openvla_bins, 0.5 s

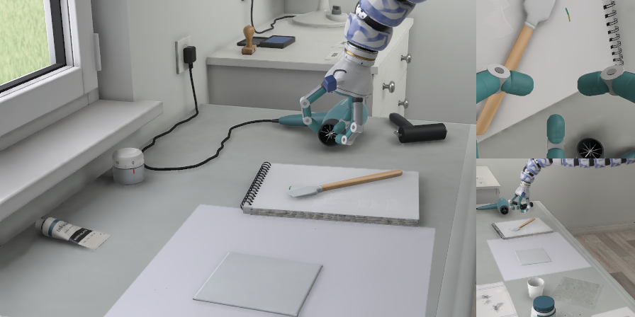R 173 -44 1415, -29 88 37, -43 -46 77, 44, tips 0 -30 132, 26 15 132, -26 15 133. Camera 1300, -2 -94 -34

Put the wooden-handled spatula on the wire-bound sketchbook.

done
